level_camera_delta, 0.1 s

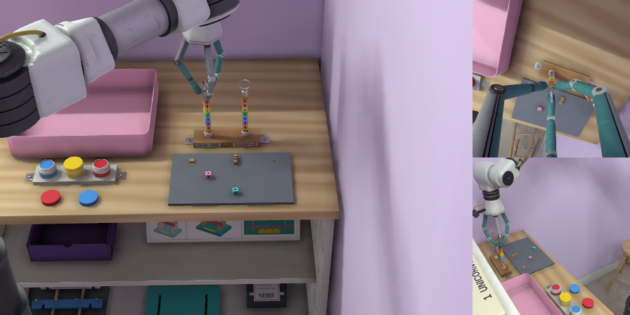R -93 1079 1469, 0 100 0, 98 0 -18, 16, tips 0 -15 199, 12 7 199, -13 7 199. Base. Camera 1231, -1 66 75, 100 2 0

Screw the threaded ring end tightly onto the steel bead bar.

R501500499500420500500t500501501i501500500m499501500 B500500500
